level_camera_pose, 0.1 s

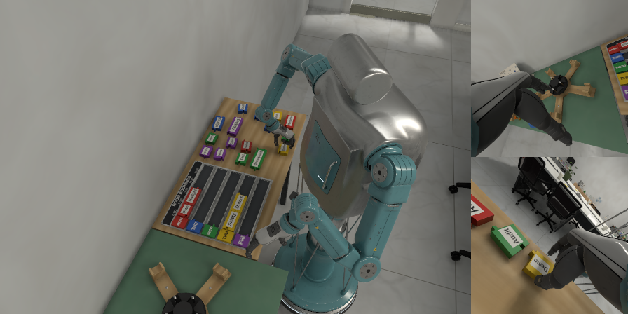R 214 1409 1325, 0 100 0, 97 0 -25, 34, tips 15 13 124, 15 81 125, 6 43 74. L 80 1127 616, 0 100 0, 96 0 29, 96, tips 15 12 123, 21 -106 124, 4 -106 125. Base. Camera 1450, -1 75 66, 100 2 0
R554852581500600500597500475034t500500500i500500500m500500500 L520782404500600500596500529096t500500500i500500500m500500500 B500500500

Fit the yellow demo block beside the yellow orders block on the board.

R554853581500600500597500475034
